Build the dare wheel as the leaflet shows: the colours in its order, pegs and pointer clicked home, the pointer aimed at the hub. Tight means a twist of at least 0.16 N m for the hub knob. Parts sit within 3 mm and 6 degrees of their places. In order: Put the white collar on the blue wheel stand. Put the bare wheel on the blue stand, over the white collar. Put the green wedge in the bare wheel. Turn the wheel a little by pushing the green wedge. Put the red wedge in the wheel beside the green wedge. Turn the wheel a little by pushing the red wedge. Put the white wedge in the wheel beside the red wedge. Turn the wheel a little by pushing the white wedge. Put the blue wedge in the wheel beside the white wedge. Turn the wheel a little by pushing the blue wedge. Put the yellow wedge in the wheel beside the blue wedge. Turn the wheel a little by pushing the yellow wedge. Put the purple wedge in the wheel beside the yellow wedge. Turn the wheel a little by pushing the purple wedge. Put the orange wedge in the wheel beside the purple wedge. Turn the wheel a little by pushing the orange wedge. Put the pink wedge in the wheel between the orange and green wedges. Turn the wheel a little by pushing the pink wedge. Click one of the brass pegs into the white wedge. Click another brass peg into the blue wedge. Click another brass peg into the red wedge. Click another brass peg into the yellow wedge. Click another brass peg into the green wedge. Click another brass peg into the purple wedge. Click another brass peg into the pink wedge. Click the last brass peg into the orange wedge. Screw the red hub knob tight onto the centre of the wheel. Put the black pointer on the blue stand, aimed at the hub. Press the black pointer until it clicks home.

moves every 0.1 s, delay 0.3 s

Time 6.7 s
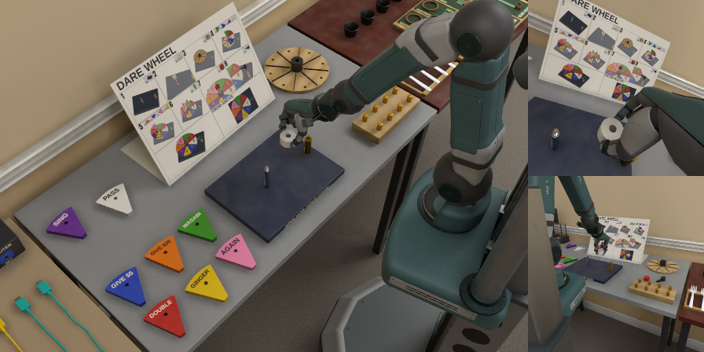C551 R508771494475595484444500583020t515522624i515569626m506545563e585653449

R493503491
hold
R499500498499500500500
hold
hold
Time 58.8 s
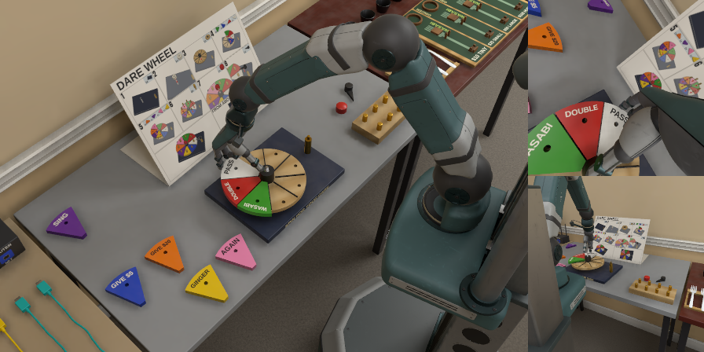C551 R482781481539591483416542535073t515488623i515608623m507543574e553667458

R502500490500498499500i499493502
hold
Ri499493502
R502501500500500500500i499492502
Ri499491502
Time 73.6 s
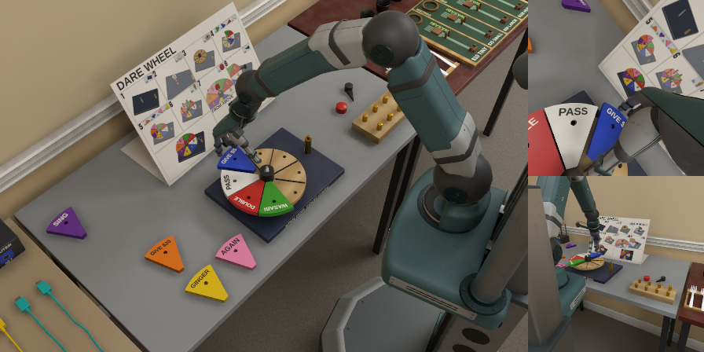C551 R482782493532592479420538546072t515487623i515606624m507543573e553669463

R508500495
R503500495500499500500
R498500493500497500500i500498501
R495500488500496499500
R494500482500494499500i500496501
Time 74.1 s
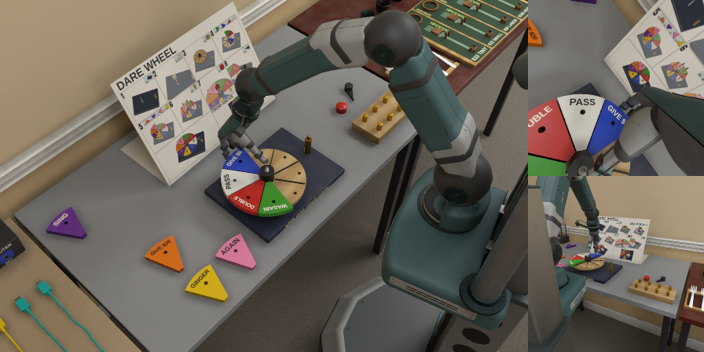C551 R485781491535591478421542545073t515487623i515608623m507543574e554667462

R494500476500492500500
R496500472500491500500i500495502
R499500473500492499500
R502501477500494499500
R503501484500496500500i500495502
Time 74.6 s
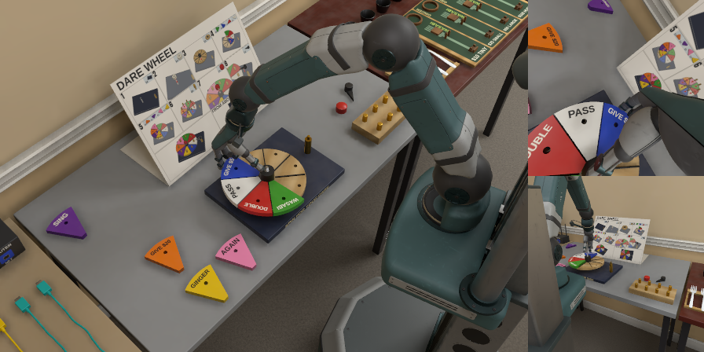C551 R482781481538591483416542535073t515487623i515607623m507543574e553667458

R503500490500497500500
R502500495
Ri499494502
hold
hold
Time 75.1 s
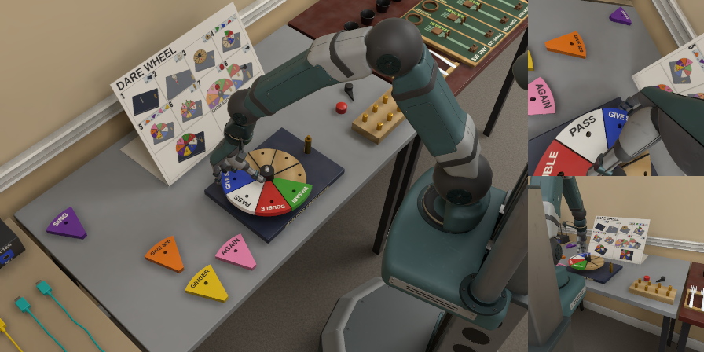C551 R483781473539591487414542529073t515487623i516607623m507543574e554666455

R498500499i498495501
R494499499
R493493499500499499500
R494488498500500500500
R496492492500502503500i499504499
R496500482500505507500i500508498
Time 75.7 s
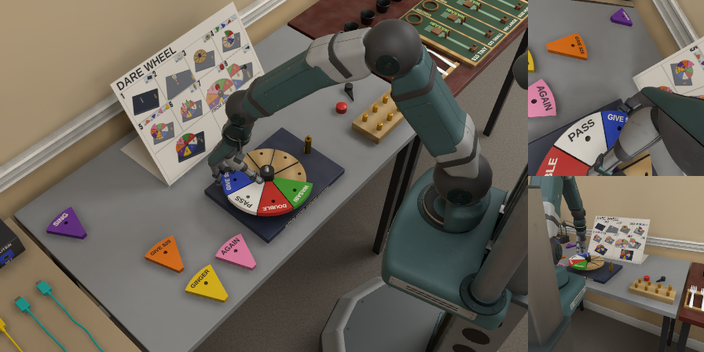C551 R481781473540591486414542528069t515487623i515600625m507543574e553666455

R496505467499509512500i501508498
R495508455496512517500
R494509447494513520500
R494510444490513521500
R494511444487512521500
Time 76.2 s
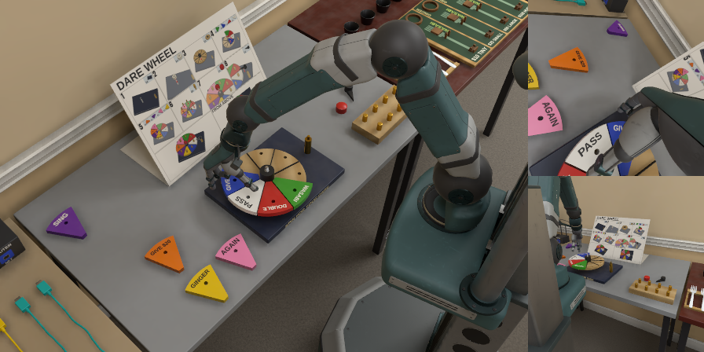C551 R478780462526595482412531536072t515487623i515605624m507543574e557663449

R493511445485511521500
R493511447483509519500
R495510452483507516500
R497508463486505512500
R498506475490503508500
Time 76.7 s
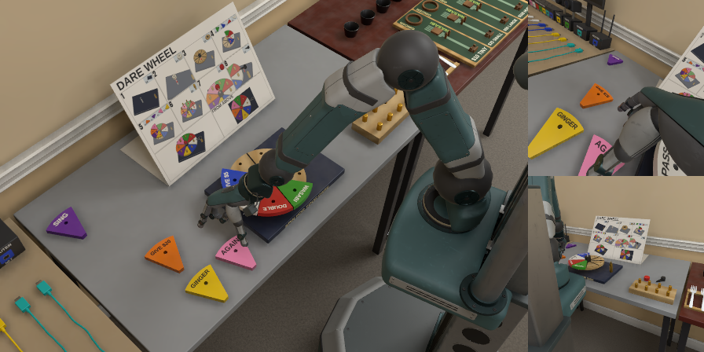C551 R472785433483590461415507552071t515487623i516604624m507543574e554664440

R498503487
hold
hold
hold
R499507497
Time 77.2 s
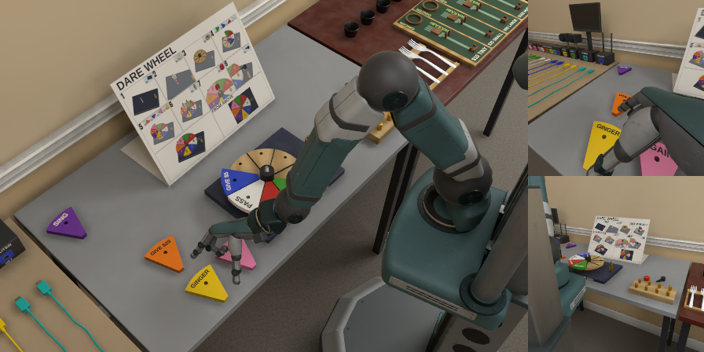C551 R470788418467578447418503557071t515487623i516604624m507543574e549668436

R497515494500499500500
R494523491500498500500
R494526490500498500500
R495522491500498500500
R497516494
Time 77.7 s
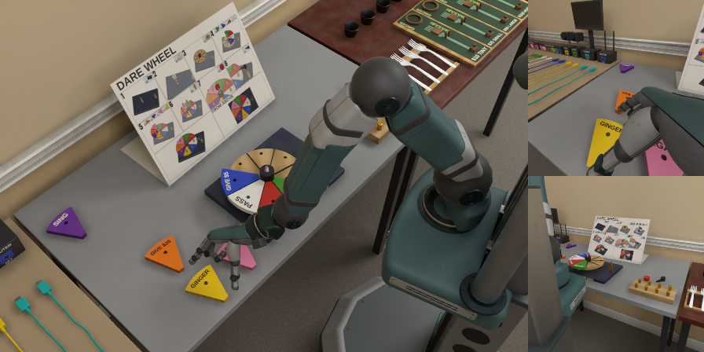C551 R469794416468578446417504555071t515487623i516604624m507543574e544672434

R499508497
hold
hold
hold
hold
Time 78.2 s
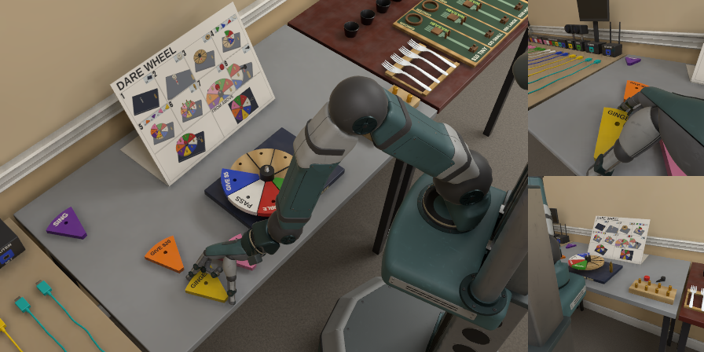C551 R467801413469578446416504554071t515487623i516604624m507543574e538678432

Rt500505501i499494501
R500500500501499500500
Rt500509501i500495500
R500500500501499499500t500507502i500501500
R500500500501499499500t500513503i500495501m500500498
R499500500502499499500t500519503i500488502m500500497
R499500499504497497500t500518503i500484503m500500497
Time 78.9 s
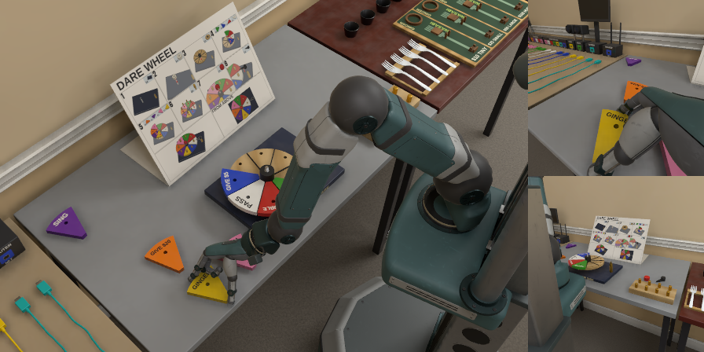C551 R467801413469579446415503553065t515490623i515598626m507543574e538678432

R499500499507494496500t500517502i501483503m500500497
R499499498512489494500i500483503m500500497
R498499498516485493500t499517502i500484503m500500497
R498499498519480493500m500500497
R498499497521476493500
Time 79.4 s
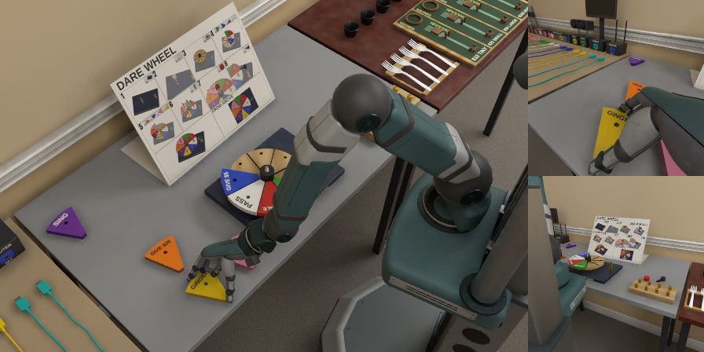C551 R467801413477584452412503547062t516494625i516599626m507543570e540676432

R498500497521473495500m500500497
R499500496520473498500
R500501496517476500500
R500501497514480500500m500501498
R500501498510485501500
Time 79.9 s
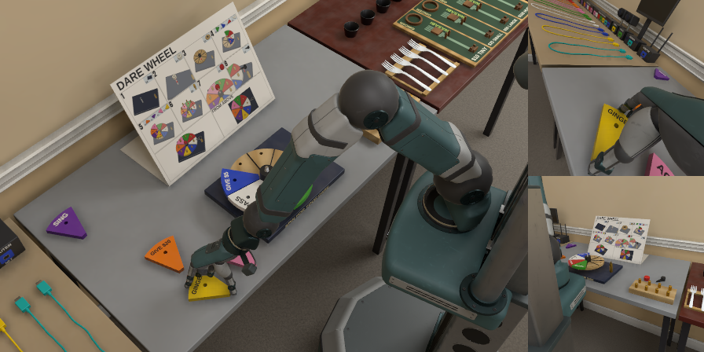C551 R467801413502598482400503507062t516494624i515599626m507543565e541674431

R500501499506491501500
R501501500499501500500
R501500500494509499500
R501492502495509499500
R500480504
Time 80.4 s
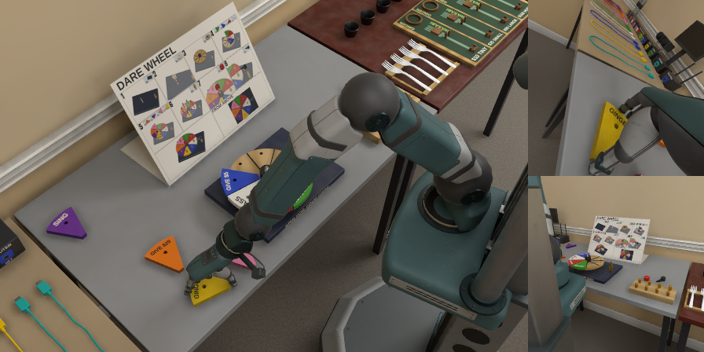C551 R467801413503600502402503480063t515494624i515599626m507544563e542674430

R501463508499503500500
R502452515500503500500
R505453528500506499500
R507461541500509499500
R508476552500511500500
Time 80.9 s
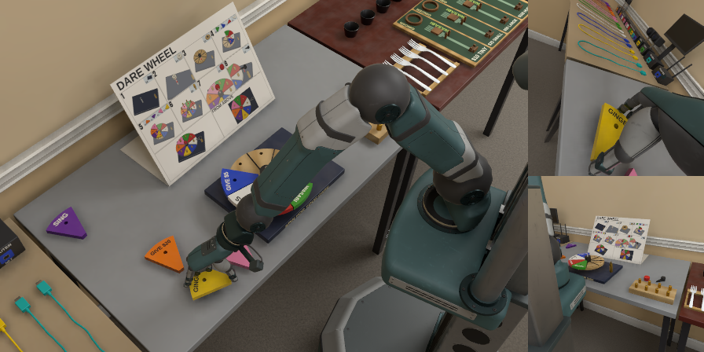C551 R467789415503600495400503491063t515494624i515598626m507544563e551666434

R509490559500513500500
R509497562500514500500
R510500564501514500500
R511501565501514500500
R511501565501514500500
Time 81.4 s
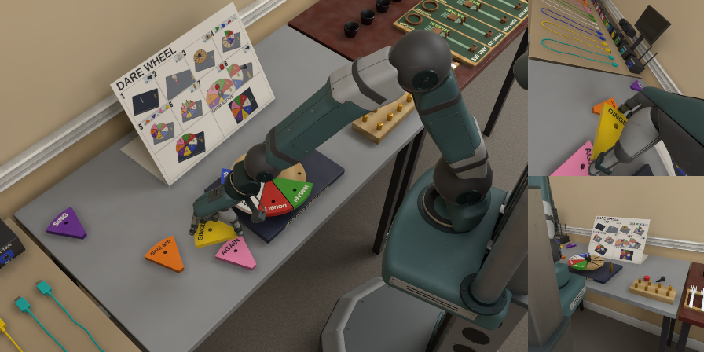C551 R472775440503600494401503510063t515494624i515598626m507544563e563660443

R510500565500514500500
R510501565500514500500
R511502563501514500500
R510504558501512500500
R507511540501508500500
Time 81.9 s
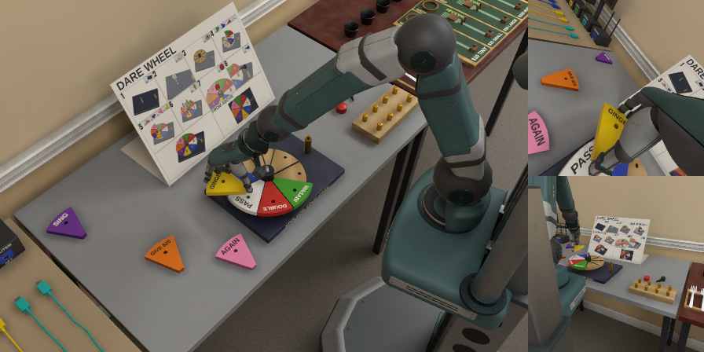C551 R477775472501600494407503536063t515494624i515598626m507544563e565660452

R504516521500504500500
R502512509
hold
R501500502501500500500
hold
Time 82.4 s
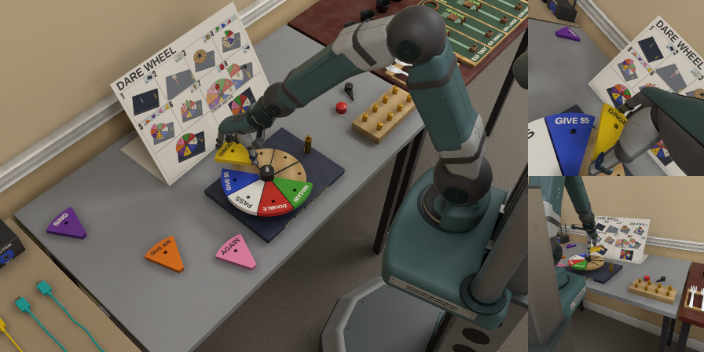C551 R480779492501600494413504550063t515494624i515598626m507544563e562662459

R501502500
R502508500
R503515499
R502517499
R501514500
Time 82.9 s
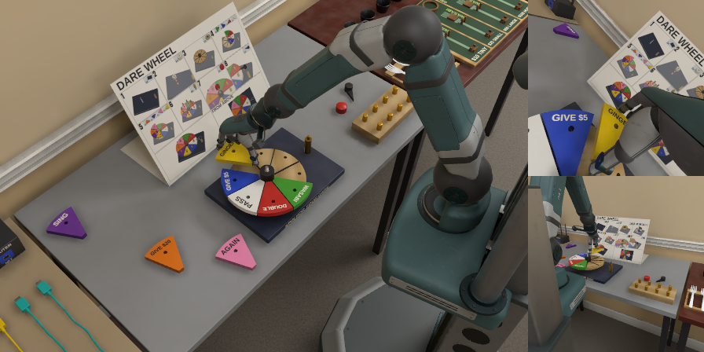C551 R481780493500600494413503550063t515494624i515598626m507544563e561663459

R500508500
hold
R500500500
hold
Rt499513502i501488502m500501500
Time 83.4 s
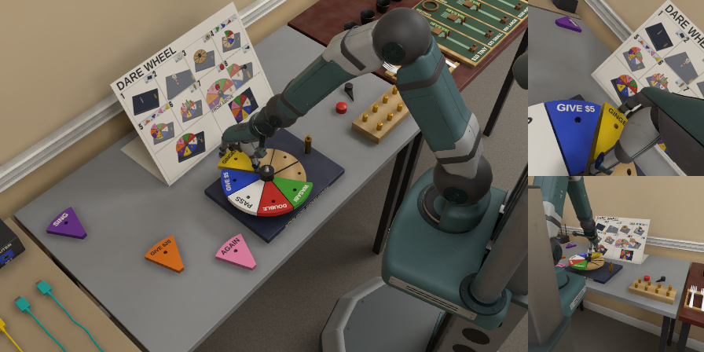C551 R482787493501600494413503550063t515494624i515598626m507544563e558665461

R500499500499500499500t499504501i500496501m500501500
R499498501499500497500t500499500i500501500m500499500
R499498501499500497500t501498500i500504499m500499500
R499498501498500497500t501498500i500504499
R498496501497500494500
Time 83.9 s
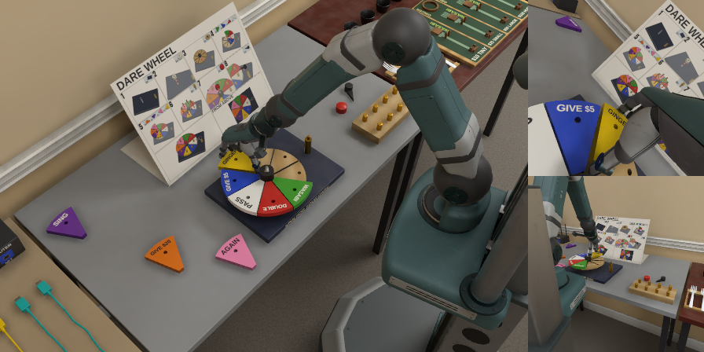C551 R482787493502600494413505550065t514491624i515597626m507545563e557665461

R497494502495500490500t500498499i500503499m500500504
R497493503494500487500i500503499m500500506
R498492503493500485500i500503499m500499508
R500492502493500485500t500499500i500503499m500500506
R503494501494500487500m500500505
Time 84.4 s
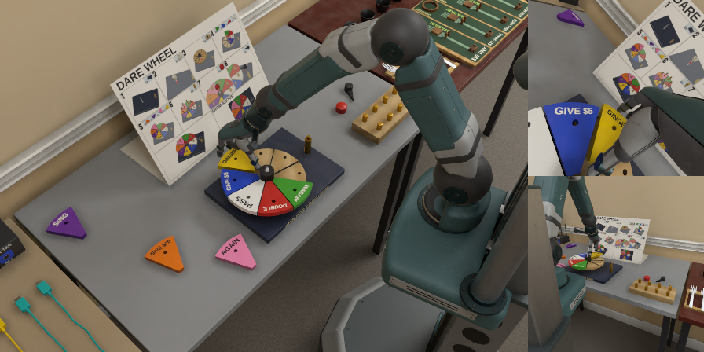C551 R481785493514598488415519549069t515489623i515602625m507544565e556666462

R507497498496500492500
R510499494498500496500
R510499493
R508500495
R503500496500499500500
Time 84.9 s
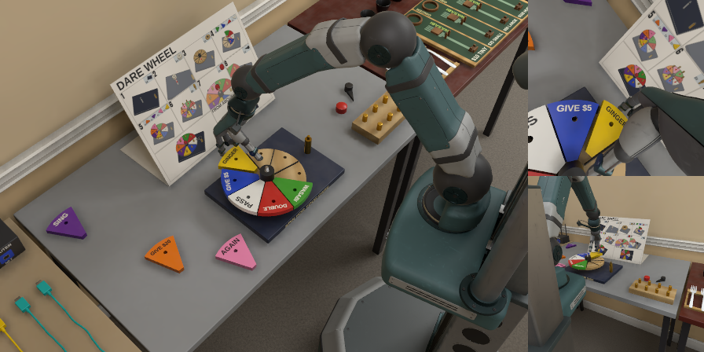C551 R483782493534591478421541546072t515487623i515605624m507543573e553669463

R499500495500498500500
R497500491500497499500i500497501
R495500488500496499500
R494501482500494500500i500496502
R495501477500493500500i500495502
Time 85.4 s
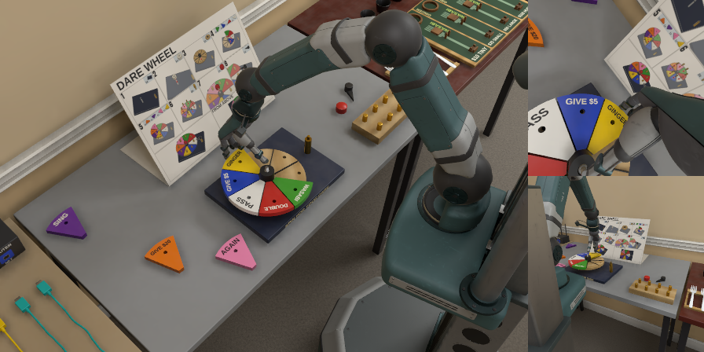C551 R485781490536591478421542544073t515488623i515608623m507544574e554667462

R497500475500492499500
R499500475500492499500i500494502
R501501478500494500500i500493502
R502501483500496500500i500493503
R502500488500497500500i499492503
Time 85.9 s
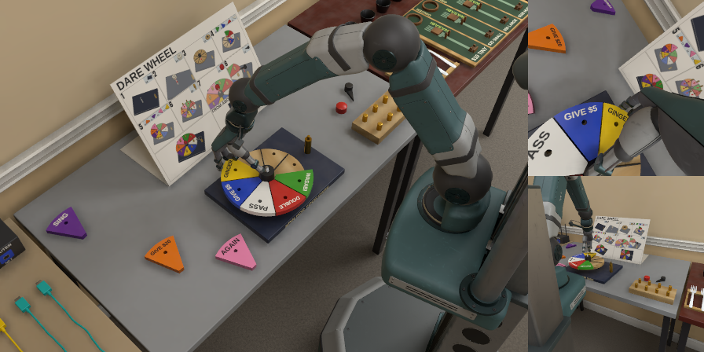C551 R482781480539591483416542534073t515488623i516609623m507544574e553667457

R502500493500498499500
R502500496i499492502
hold
Ri498493502
hold
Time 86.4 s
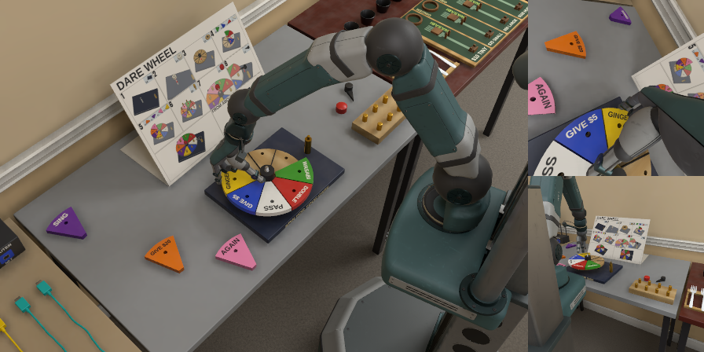C551 R483781473540591486414542529072t515488623i516607623m507544574e554666455

hold
R499501501500500500500i497495501
R495500500
R494494499
R495487500500499500500i498500500
R498485500500499501500i499503499
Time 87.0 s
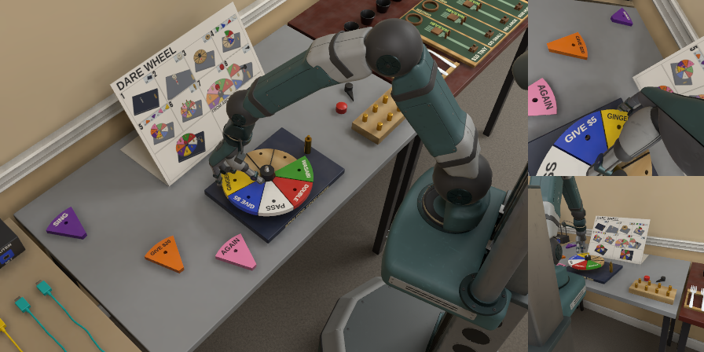C551 R482781473539591487414542528071t515488623i516603625m507544574e553666455

R499487500501500503500i501507498
R500489500501500504500i502507498
R501489500501500503500
hold
R500498500
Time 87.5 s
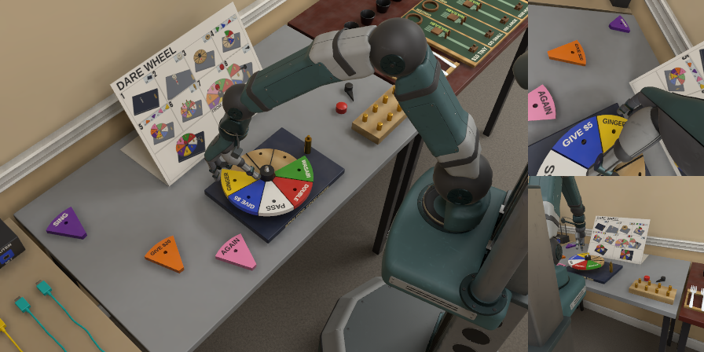C551 R480776472538592488413540528069t515488623i514600625m507544574e555665454

hold
hold
B501500501
B506500511
B516500528
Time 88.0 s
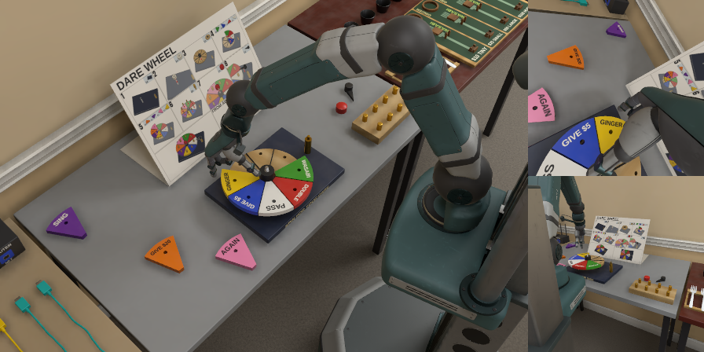C551 R480773472535593488412537528071t515488623i515605624m507544574e558663453

B527501545
R498501500 B532502554
B531502553
B525501542
B516500525
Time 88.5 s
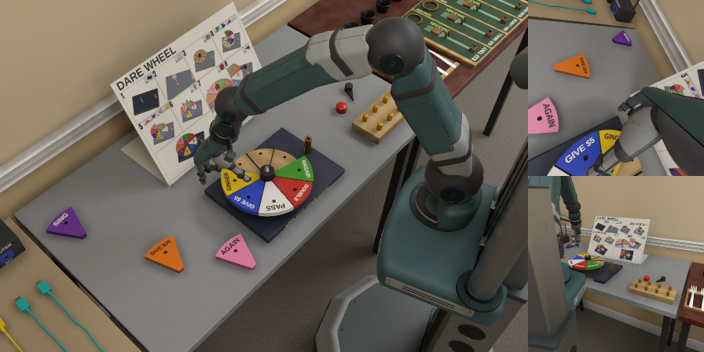C551 R469773463536593492409537519071t515488623i515605624m507544574e547663451

R501499501500500501500
hold
hold
hold
hold
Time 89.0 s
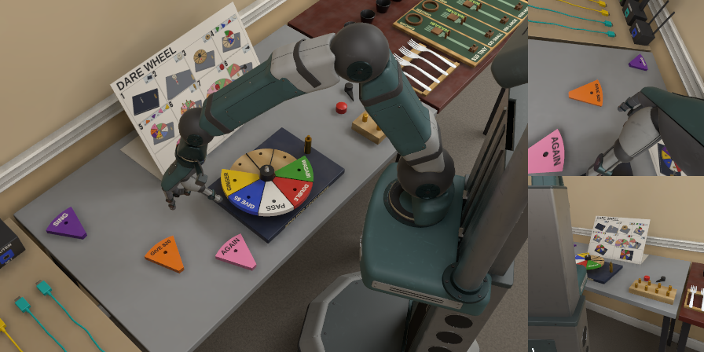C551 R458773452537593496407537509071t515488623i515605624m507544574e539663449

hold
R492501501500502501500
R482503501499504503500
R469506502499506505500
R458508503498508507500
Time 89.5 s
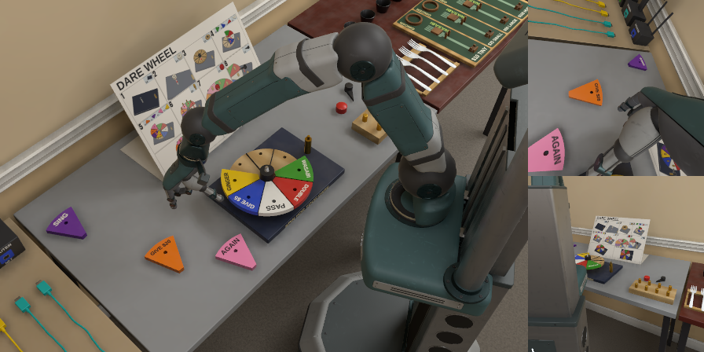C551 R458773452536593496407536510071t515488623i515605624m507544574e538663449

R451509505497510508500
R448509505497510509500
R447510504497510510500
R446510504496510510500
R446510504496510510500
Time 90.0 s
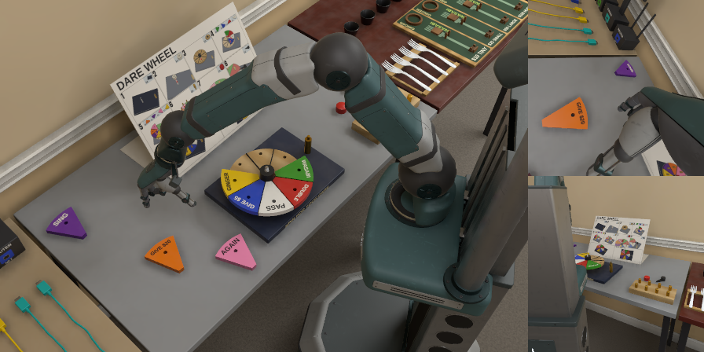C551 R437777453525596488406527522071t515488623i515605624m507544574e525673450

R446510505496510510500
R446510505495510510500
R447510504495510510500
R449510504495509510500
R453509504495508509500
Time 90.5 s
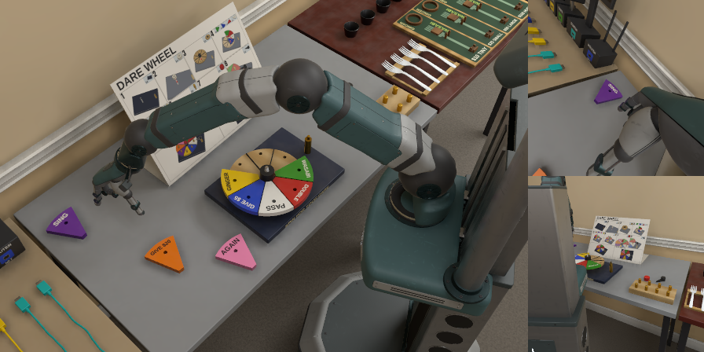C551 R407782455505597478408514538071t515488623i515605624m507544574e510691452

R465507503496506507500
R477505502498504505500
R489502501499502503500
hold
R500499501500500501500
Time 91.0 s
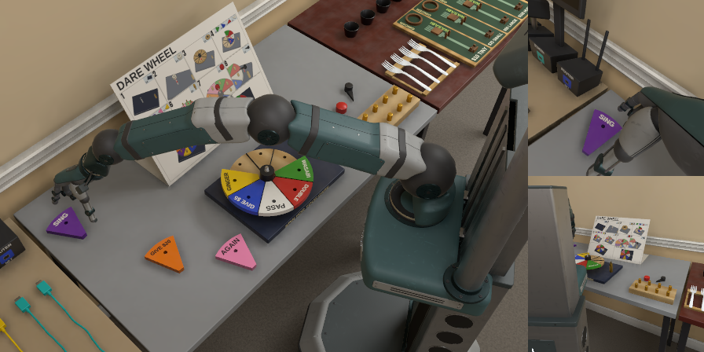C551 R383787456489595470413505550071t515488623i515605624m507544574e500712453

hold
R500501500
R499508498
R498516497
R498524496
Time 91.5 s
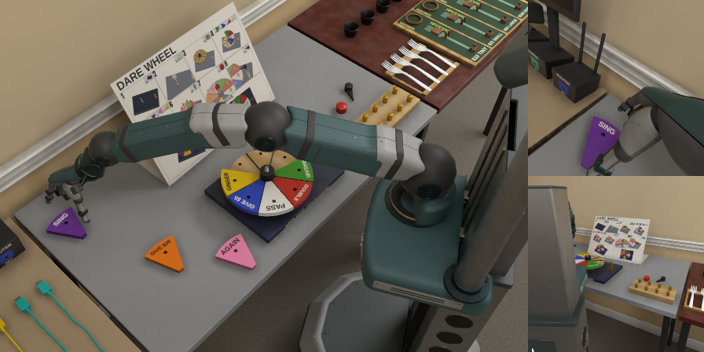C551 R381787457486594470414504550071t515488623i515605624m507544574e500713453

R498528495500499500500
R498524495
R498517497
R499508499
hold
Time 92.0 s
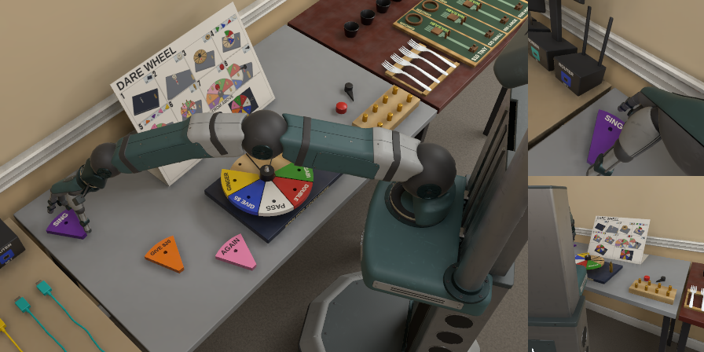C551 R380798455487594470413504549071t515488623i515605624m507544574e497721452

hold
Rt500505501i500495501
R500500500501499500500
Rt500508501i500494501
Rt500505501i499500500
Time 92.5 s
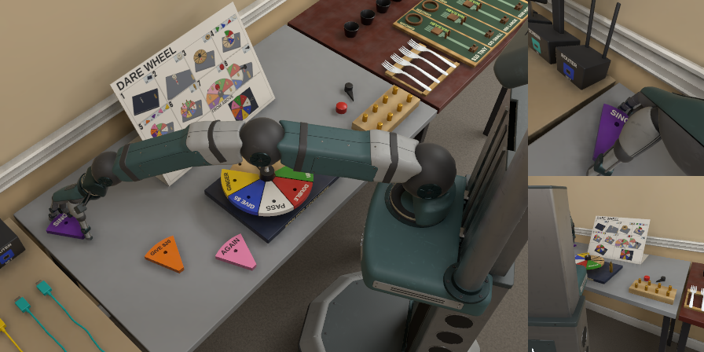C551 R380801454487594469413504549069t515489623i515603625m507544574e497723452

R500500499500499499500t500512503i500495501m500500498
R500500499501498499500t500518503i500488502m500500497
R500500499503495498500t500518503i500484503m500500497
R500500499506491497500t500517502i500483503m500500497
R499501499511485496500m500500497
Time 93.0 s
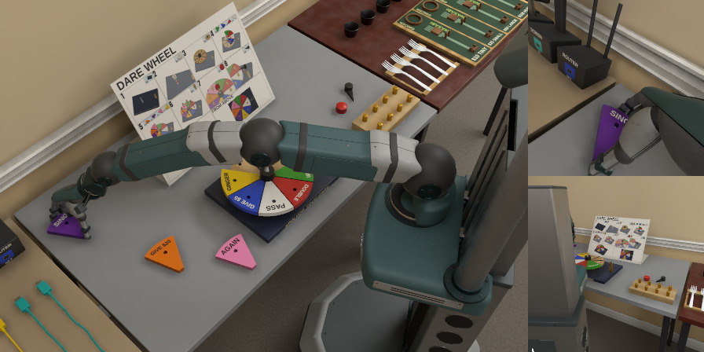C551 R380801454488595471412503547062t515494625i515599626m507544572e497723452

R498500498515479495500i501484503m500500497
R498501497516477496500m500500497
R500501497515477497500
R502501498512482498500t499517502m500500497
R501501499508488499500e501512498
